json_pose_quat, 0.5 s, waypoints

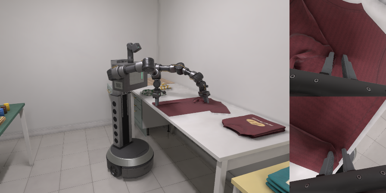R 375 20 861, 0 0 -100, 25 -97 0, 22. L 726 396 864, 21 35 -91, 94 -33 8, 22. Base. Camera 1433 -1429 1440, -62 74 -27, 77 64 -1
{"right": {"position": [0.375, 0.020, 0.861], "rotation": [0.001, 0.992, 0.126, 0.001], "gripper": 0.022}, "left": {"position": [0.726, 0.396, 0.864], "rotation": [0.084, -0.794, -0.571, -0.190], "gripper": 0.022}, "base": [0.000, 0.000, 0.000]}

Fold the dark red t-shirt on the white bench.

{"right": {"position": [0.380, 0.003, 0.858]}, "left": {"position": [0.747, 0.388, 0.862], "rotation": [0.063, -0.789, -0.569, -0.223]}, "base": [0.000, 0.000, -0.001]}
